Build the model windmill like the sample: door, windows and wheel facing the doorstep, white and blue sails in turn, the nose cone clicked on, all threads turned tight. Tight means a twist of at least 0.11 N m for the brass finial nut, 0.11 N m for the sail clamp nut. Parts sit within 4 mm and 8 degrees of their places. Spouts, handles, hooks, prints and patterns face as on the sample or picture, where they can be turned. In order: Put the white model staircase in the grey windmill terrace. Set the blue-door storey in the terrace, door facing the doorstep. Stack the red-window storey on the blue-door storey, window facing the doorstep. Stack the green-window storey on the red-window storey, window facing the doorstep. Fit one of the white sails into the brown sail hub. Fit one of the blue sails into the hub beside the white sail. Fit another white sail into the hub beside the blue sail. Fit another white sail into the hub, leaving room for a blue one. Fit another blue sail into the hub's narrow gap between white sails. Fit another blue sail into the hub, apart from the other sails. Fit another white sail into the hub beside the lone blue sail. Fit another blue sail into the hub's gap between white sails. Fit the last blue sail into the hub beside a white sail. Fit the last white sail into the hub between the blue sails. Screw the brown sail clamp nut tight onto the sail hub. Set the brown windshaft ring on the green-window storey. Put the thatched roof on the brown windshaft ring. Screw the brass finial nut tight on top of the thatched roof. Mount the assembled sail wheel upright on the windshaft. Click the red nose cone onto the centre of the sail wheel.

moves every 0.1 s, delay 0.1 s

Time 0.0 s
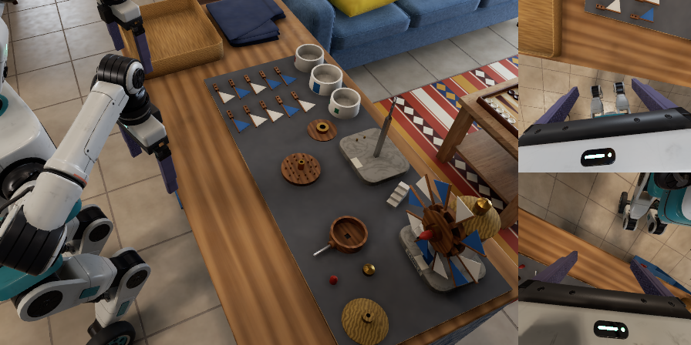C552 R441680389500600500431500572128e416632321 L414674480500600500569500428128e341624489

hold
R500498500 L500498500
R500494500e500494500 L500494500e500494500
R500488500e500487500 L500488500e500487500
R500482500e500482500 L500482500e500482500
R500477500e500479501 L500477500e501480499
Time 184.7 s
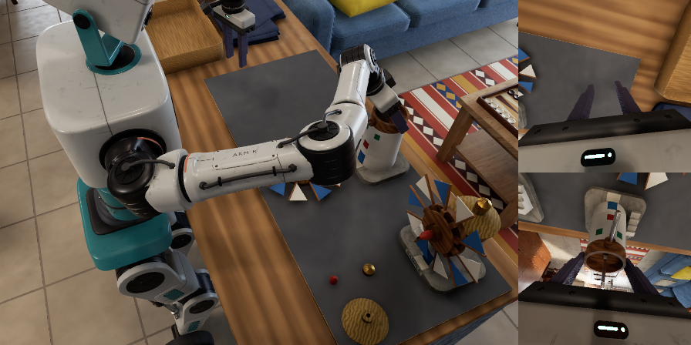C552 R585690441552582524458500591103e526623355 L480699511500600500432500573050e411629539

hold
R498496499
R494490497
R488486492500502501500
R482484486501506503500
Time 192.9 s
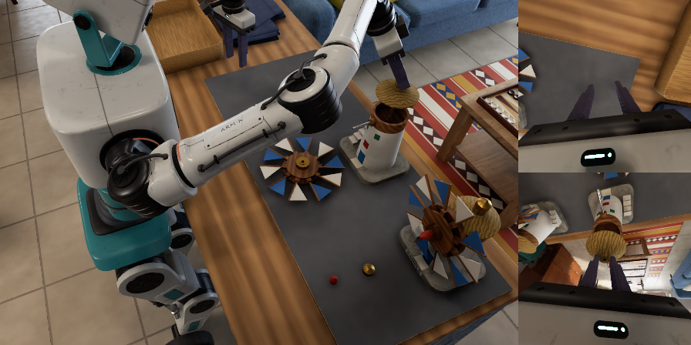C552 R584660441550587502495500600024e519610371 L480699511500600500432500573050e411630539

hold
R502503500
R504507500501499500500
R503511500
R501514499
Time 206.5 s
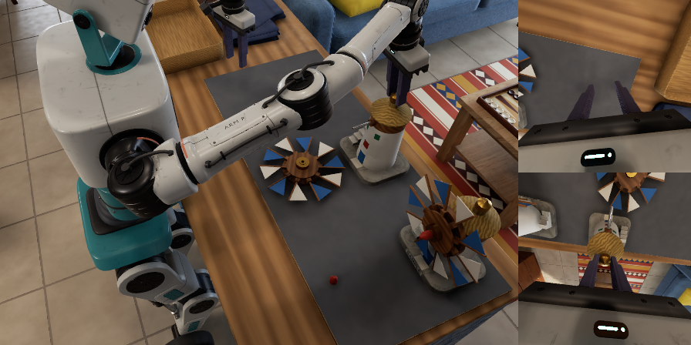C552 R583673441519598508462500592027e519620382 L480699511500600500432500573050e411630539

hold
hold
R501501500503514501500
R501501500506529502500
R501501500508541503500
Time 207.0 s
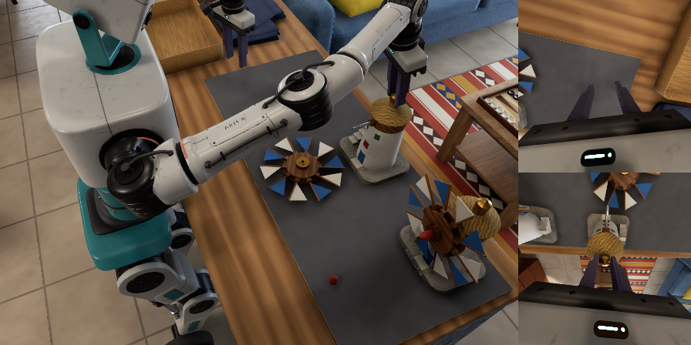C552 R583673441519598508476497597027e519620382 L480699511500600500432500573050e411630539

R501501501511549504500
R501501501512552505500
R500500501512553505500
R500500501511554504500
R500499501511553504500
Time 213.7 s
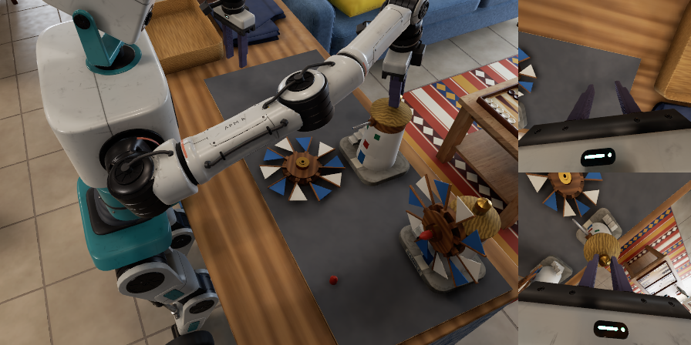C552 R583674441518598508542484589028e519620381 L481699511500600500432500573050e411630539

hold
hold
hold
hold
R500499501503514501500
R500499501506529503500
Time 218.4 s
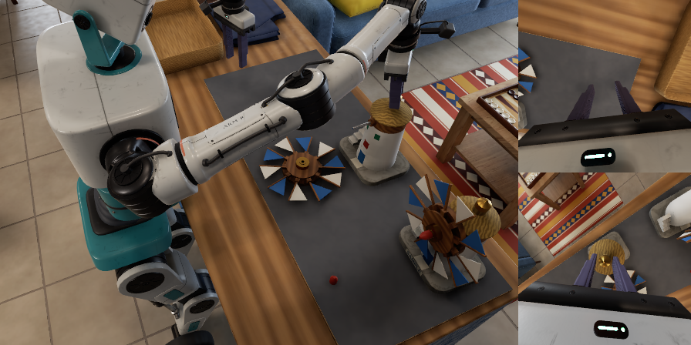C552 R583674441520598508479513403038e519618380 L481699511500600500432500573050e411630539

R500499500489446495500e500497500
R500500500489446495500
R500500501489445495500
R500500500489445496500 L500500500
R500500500489446496500
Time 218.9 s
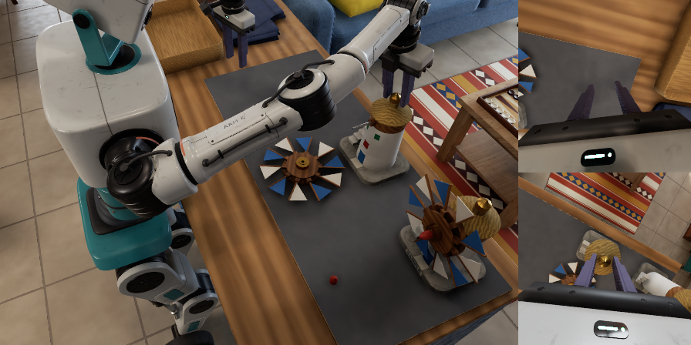C552 R583674441520598509574491434038e520618380 L481699511500600500432500573050e411629539

R500500500489446495500
R499500500490446495500
R500500500490446496500
R500501499489446495500
R500501500489445495500
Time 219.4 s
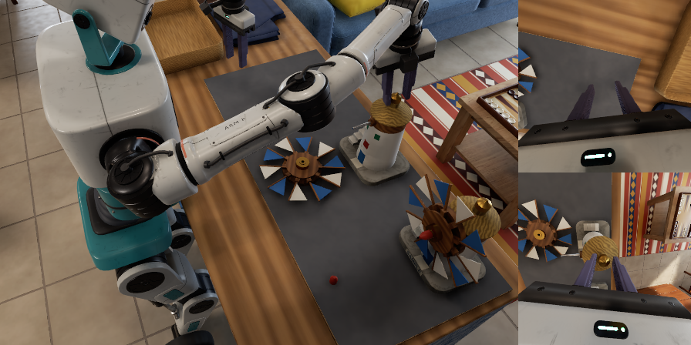C552 R583674441519598509592479533038e520619380 L481699511500600500432500573050e411629539

R500499500489445495500
R500500500489446495500
R500500500489448495500
R500500500491455496500
R500500500493465497497
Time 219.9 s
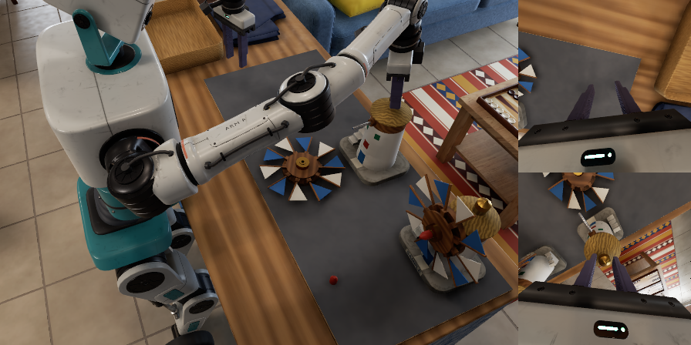C552 R583674441519598508517488598038e520620380 L481699511500600500432500573050e411629539

R500500500496481499500
R500500500498494500500
hold
R500500500500500500497
hold
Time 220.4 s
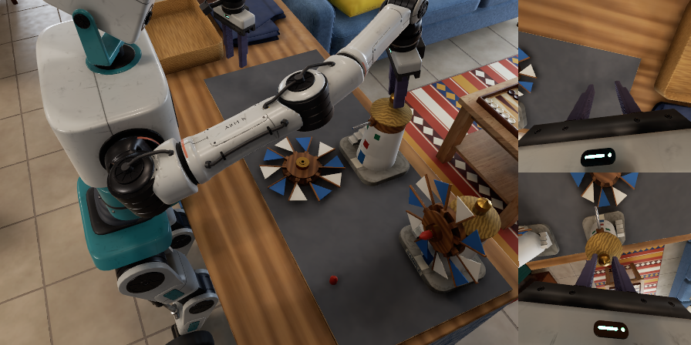C552 R583674441519598508492494599032e519620382 L481699511500600500432500573050e411629539

R500500500500501500497
hold
R500500500500500500497
hold
R500500500501500500497
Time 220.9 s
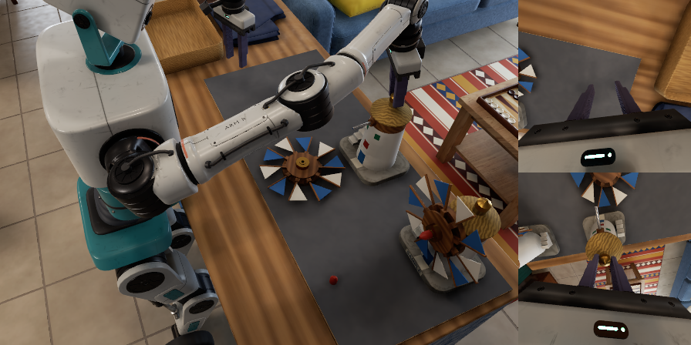C552 R583674441519598508492494600028e519620382 L481699511500600500432500573050e411629539

hold
R500500500500500500500
hold
hold
R500500500503514501500
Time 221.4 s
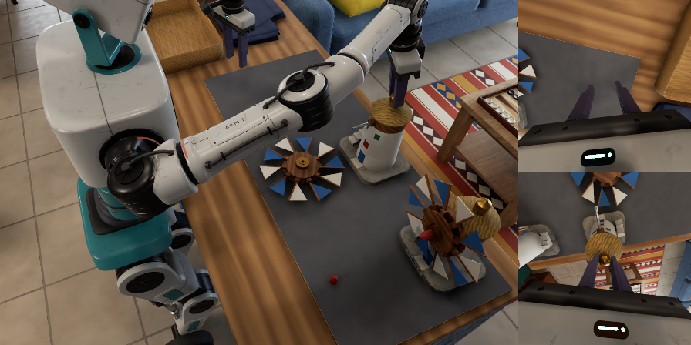C552 R583674441519598508492494600027e519620381 L481699511500600500432500573050e411629539

R500500500506530502500
R500500501509542504500
R500499501511550504500
R500499501512553504500
R500499501512554504500
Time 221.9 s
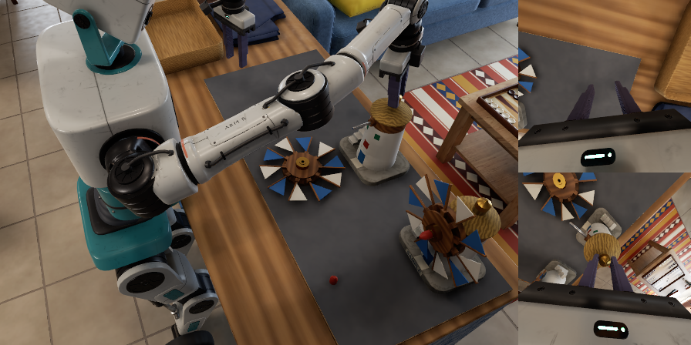C552 R583674440519598507559483579028e519620382 L481699511500600500432500573050e411629539

R500500501512554504500
R501499501511554504500
R501499501511555504500e498496500
R501499501511555504500
R501499501512555504500
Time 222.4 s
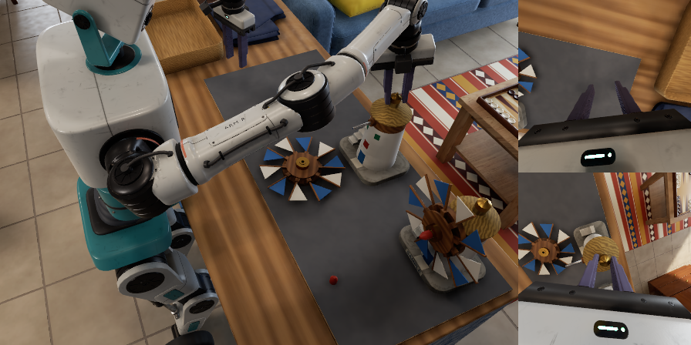C552 R583674440519598508597482484028e520619380 L480699511500600500432500573050e411630539

R501499501512555504500
R502500501511554504500
R502500501511554504497
R502501501511555504500
R502501501511555505500
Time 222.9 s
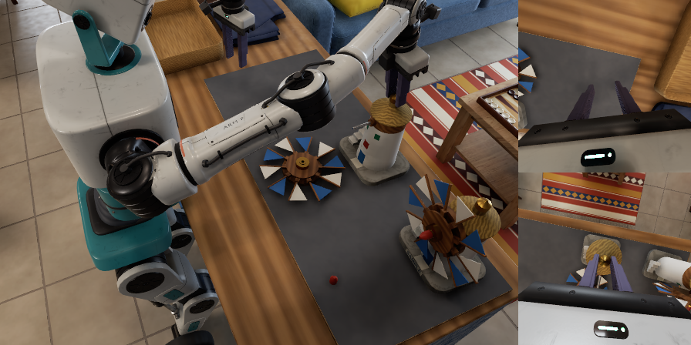C552 R583674441520598509533502406027e520618379 L480699511500600500432500573050e411630539

R501500500511555505500
R501500500511555504500
R501500501511554504500
R501500501512554504500
R501499501512555504500
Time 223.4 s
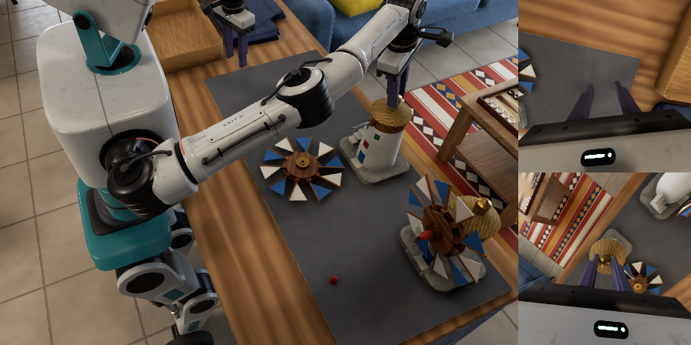C552 R583674440520598507435519427028e519618381 L480699511500600500432500573050e411630539

R501499501512555504500e499495500
R501499501511555504500
R501499501511553504500
R501499501510545503500
R501499501507534502510
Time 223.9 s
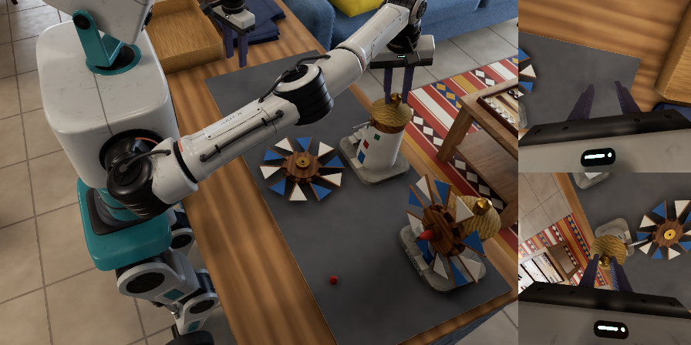C552 R583674440519598507404517522028e518617382 L480699511500600500432500573050e411630539

R501499501504519501500
hold
R501500500500501500500
hold
R500501499
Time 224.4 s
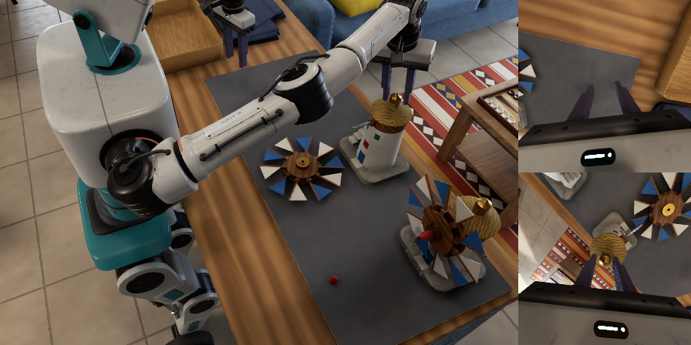C552 R583674441520598507412514546038e518617382 L481699511500600500432500573050e411630539

hold
R500500500
hold
R500500500500498500500
R500500500498486499500
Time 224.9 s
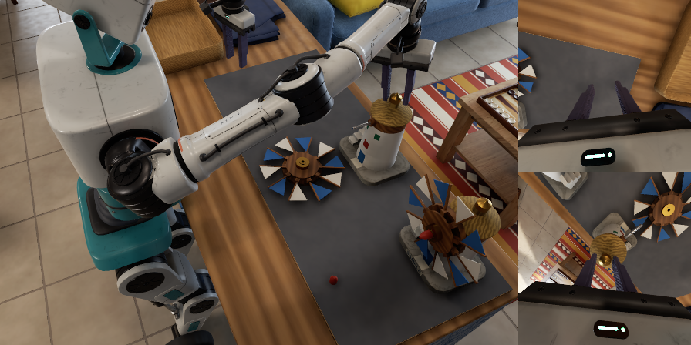C552 R583674441520598507412514545038e518617382 L481699511500600500432500573050e411630539

R500500500494472498500
R500500500492459496500
R500500500490450496500
R500500499489447495500
R500501501489446495500
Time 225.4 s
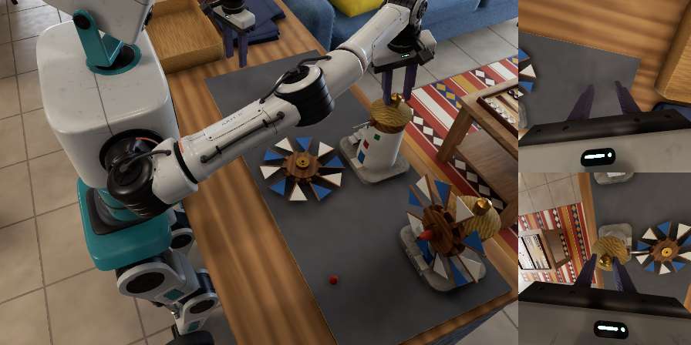C552 R583674440520598508405521475038e518617381 L481699511500600500432500573050e411630539

R500500500489445495500
R500500500489445495500
R500500500490446496500
R500500500489446496500
R501500500489446495500
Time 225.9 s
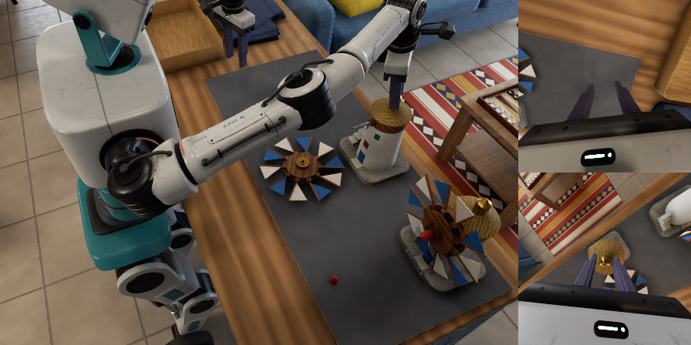C552 R583674440520598508477513403038e519618380 L481699511500600500432500573050e411630539

R500500501489446495500
R500500500489445495500
R500500500490445495500
R500500500490446496500
R500500500489446496500
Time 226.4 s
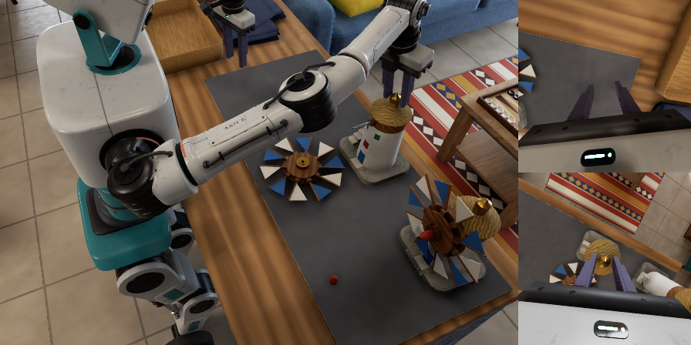C552 R583674441520598509573491433038e520619379 L481699511500600500432500573050e411630539

R499500501489446495500
R500500500489446495500
R500500499489445495500
R500500500489445495500
R500500500489446495500
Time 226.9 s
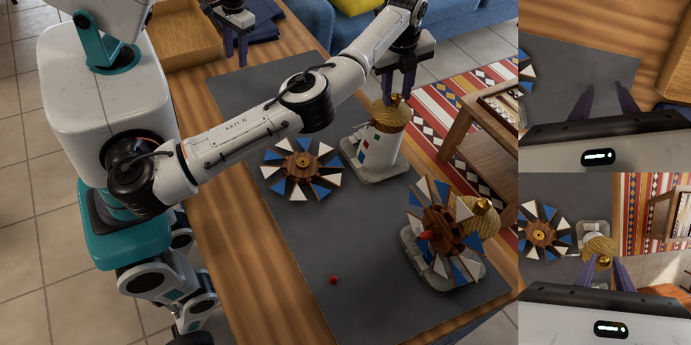C552 R583674441519598509592479532038e520620380 L481699511500600500432500573050e411630539

R500500500489446496500
R500500500489446496500
R500500500490447496500
R500500500491455496500
R500500500493465497497
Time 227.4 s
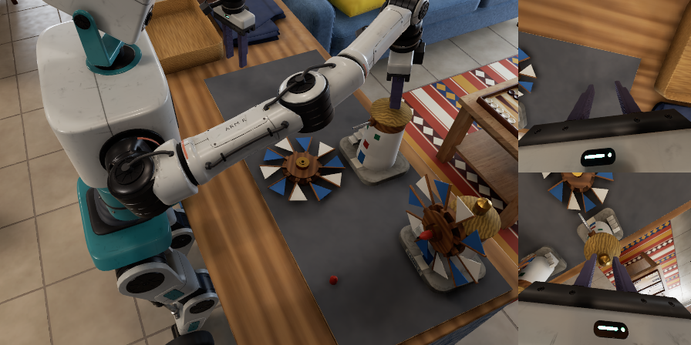C552 R583674441519598509518488598038e520621381 L481699511500600500432500573050e411630539

R499500500496480498500
hold
R500500500500500500497
hold
R500500500500500500497
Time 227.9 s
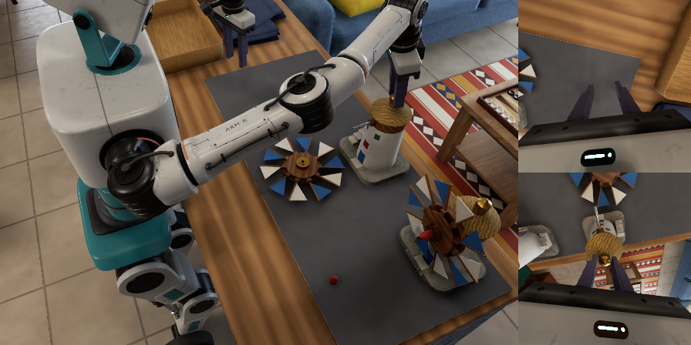C552 R583674441519598508493493600032e520621381 L481699511500600500432500573050e411630539

R500500500
R500500500500500500497
hold
R500500500500500500497
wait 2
R500500500503514501500
R500500500506528503500
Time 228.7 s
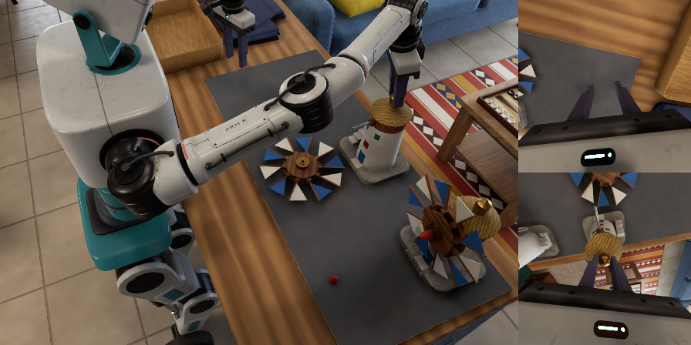C552 R583674441519598508493493600028e520621381 L481699511500600500432500573050e411630539

R500500501508539504500
R500500501510548504500e500496499
R500500501511551504500
R500500501511552504500
R501500501511552504500
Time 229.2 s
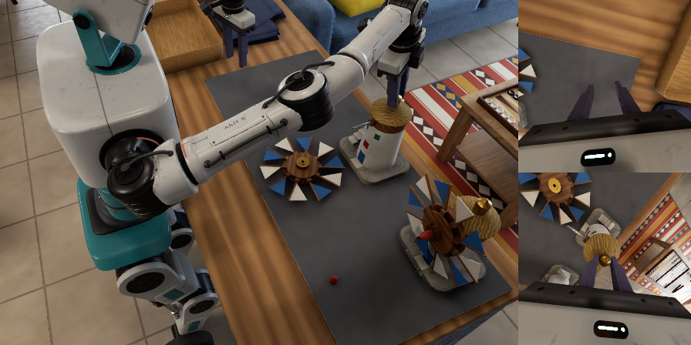C552 R583674440519598508565482574028e519620381 L481699511500600500432500573050e411630539

R501500501511551504500
R501500501511552504500
R501500501510552504500
R501500501510552504500
R501500501511552504500
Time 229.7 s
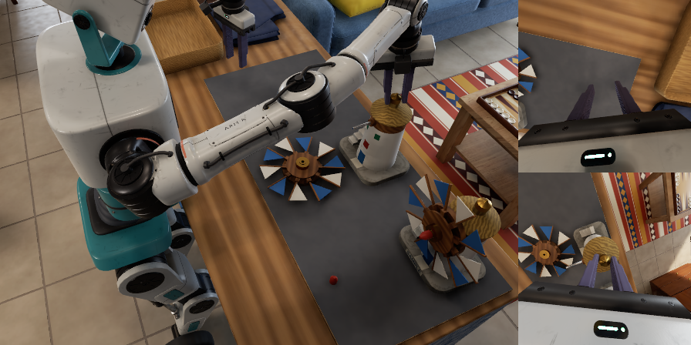C552 R583674440519598509597483481028e520619380 L480699511500600500432500573050e411630539

R501500501511552504500
R502500501510552504497
R502500501510552504497
R501501501510552504500
R501501500511552504500
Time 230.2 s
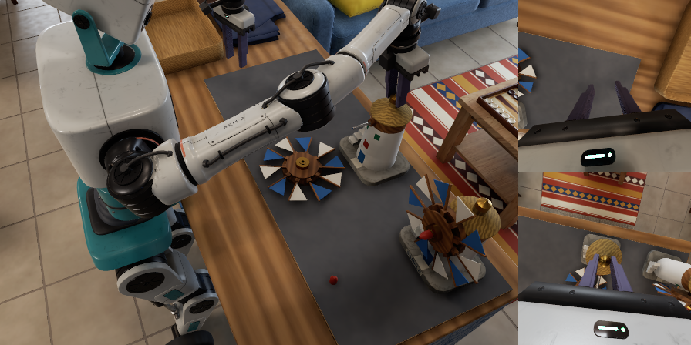C552 R583674441520598508536501407027e520619380 L480699511500600500432500573050e411630539

R501501500511552504500
R501501501511552505500e497496502
R501500501511552505500
R501500501511552504500
R501500500511553504500
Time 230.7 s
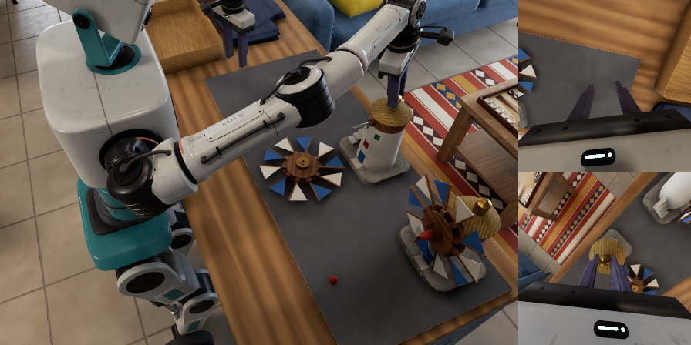C552 R583674441520598508441518421028e519617381 L480699511500600500432500573050e411629539

R502500500511553504507
R502500499510551504500
R502500500509544503500
R501500499506534502500
R501500498503519501500
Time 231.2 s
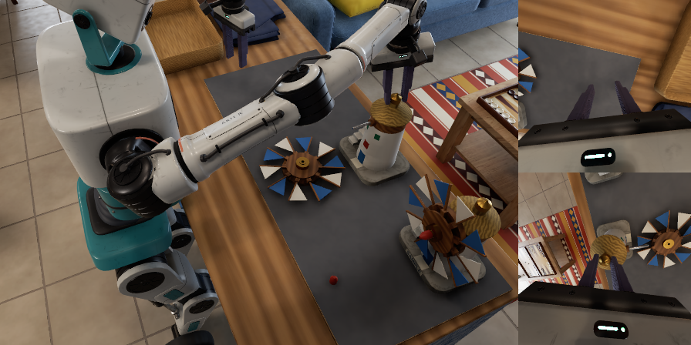C552 R583674441519598508402519505029e518617381 L480699511500600500432500573050e411630539

hold
hold
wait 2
R501500499500501500510
R501500499500501500509
hold
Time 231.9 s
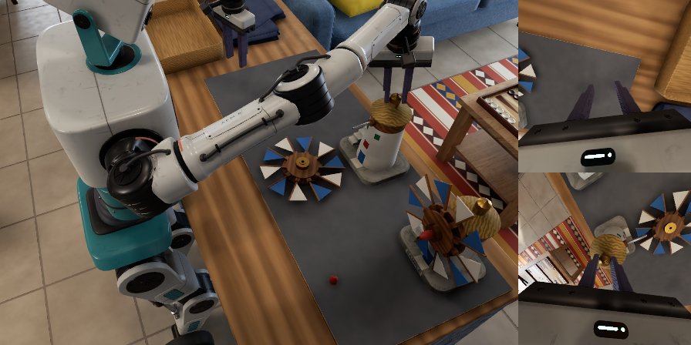C552 R583674441519598508404517522029e518617382 L480699511500600500432500573050e411630539

R501500499500500499500
hold
hold
R499496501 L502500497500498499504
R498489500 L506499491499494498500
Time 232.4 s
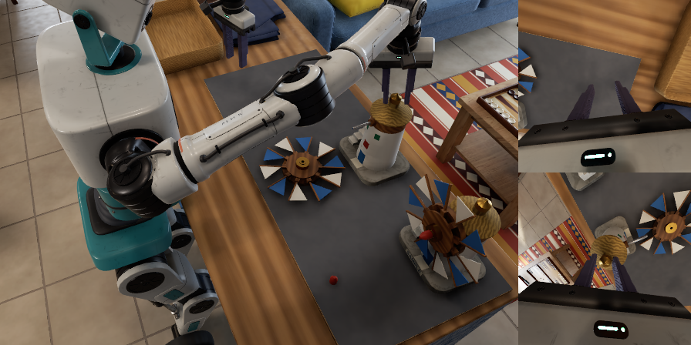C552 R583674440520598508404518523038e519617381 L481699511500600500432500573050e411630539

R494483495499498500500 L512497480497487497500
R489480487499494501500 L519497468494479496500
R484484476498489501500 L524498460493474495500
R478492464496484502500 L526499456492472495500e521495496
R474501457495481503500 L527499455490471494500e522495494
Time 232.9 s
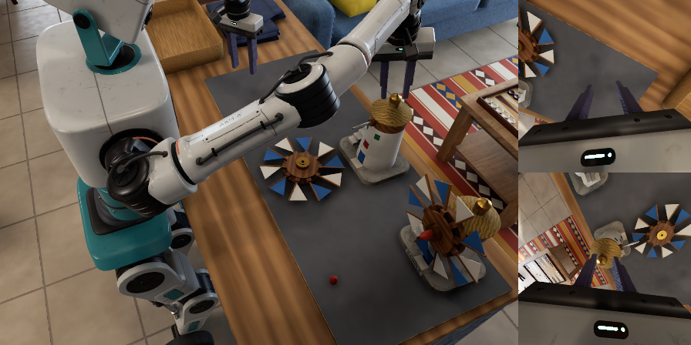C552 R578666435519598507402518513038e519610371 L489698498507600494413509549054e418629538

R473509456495480503500 L528499456490470494500e524497493
R474516458496480503500 L528501456490470495500e525498493
R476523461497480503500 L527504456490471495500e527499491
R477527462497481504500 L526508457489472495500e527503490
R476527462496482504500 L526513459488472496500e528508489
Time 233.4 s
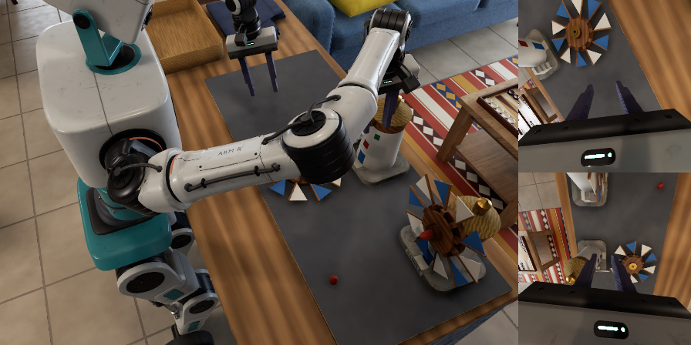C552 R564672412513599506404514475038e520607341 L503699473523596484403522492054e432627533

R476527462497481503500 L526517461487473497500e529511487
R477526462497481503500 L525521461486475497500e528514486
R477526462497482503500 L524523461485476498500
R477526462497482503500 L524522462485476498500
R477526463497482503500 L524522463485477498500
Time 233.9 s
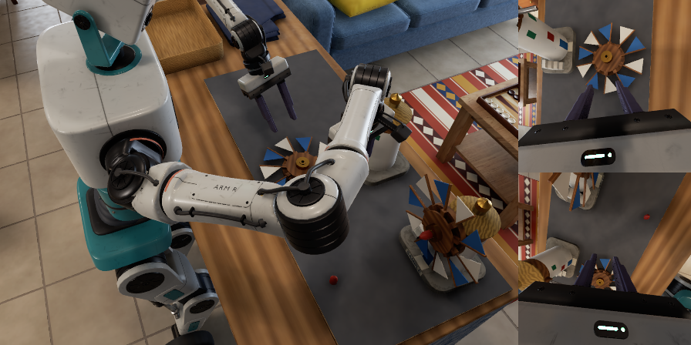C552 R551687391506600504419507442038e517615319 L517709450538590476421518442054e449634525

R478525464497483503500 L523521465485478499500
R482521470497486503500 L519517472487481499500
R488514480498491502500 L513512481491487499500
R493507489499495501500e495501493 L507507491495493499500
L503503498
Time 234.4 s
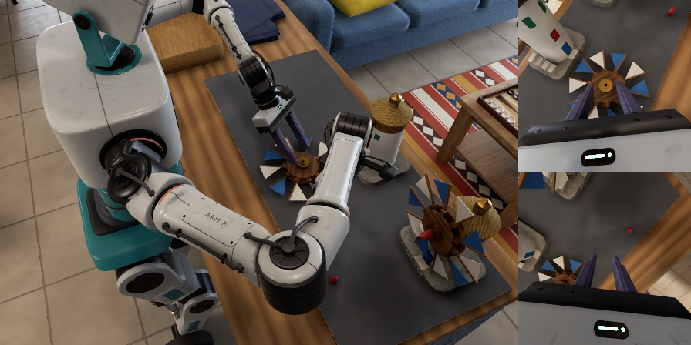C552 R540699374501600501438501421038e510624304 L528719432548583471448501415054e459648516

hold
L500500500
hold
hold
L501505500
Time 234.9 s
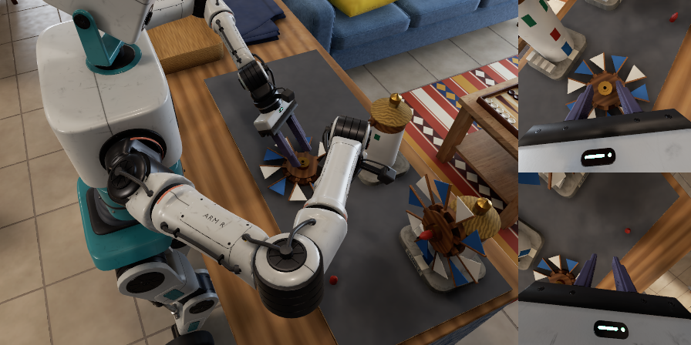C552 R539700373501600500440501420038e510623304 L528719431550582471449500414054e459650515

L503510499
L504512498
L504510498
L502506498
hold
